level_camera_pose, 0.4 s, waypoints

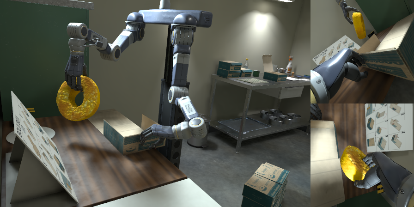R -320 271 1120, 7 85 53, -12 53 -84, 59, tips 16 8 125, 21 85 126, 4 79 125, -12 79 122, -27 79 109. L 4 489 981, -54 84 8, 83 55 -12, 25, tips 15 -27 124, 21 -67 126, 3 -67 125, -13 -68 121, -27 -70 109. Base. Camera 1358, 2 29 96, 100 -8 0
R420568530507585553488553416059t500500500i500500500m500500500r500500500l500500500 L501622495446584508583555488025t500500500i500500500m500500500r500500500l500500500 B500500500

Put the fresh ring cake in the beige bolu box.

R439565526499585553501553415044t500502500i500498500r500498500
